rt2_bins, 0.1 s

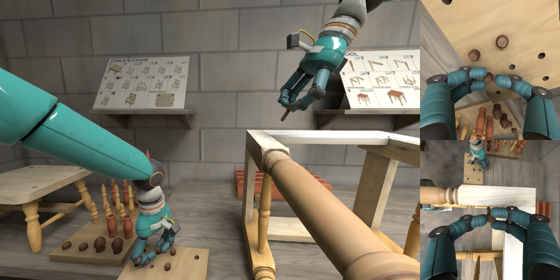R 539 -218 1095, 19 41 -89, 98 -10 16, 5, tips 0 -13 129, 12 9 130, -12 9 131. L 569 101 715, 10 -1 -100, -76 64 -8, 11, tips 0 16 128, 12 -13 130, -12 -13 131. Base. Head -5 10. Camera 200 -8 1088, 98 -9 -17, -9 -100 0

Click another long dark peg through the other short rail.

0 128 128 128 128 128 128 255 128 128 128 128 128 128 128 128 128 128 128 128 128 128 128 247 128 127 128 128 129 128 128 129 128 128 128 128 128 128
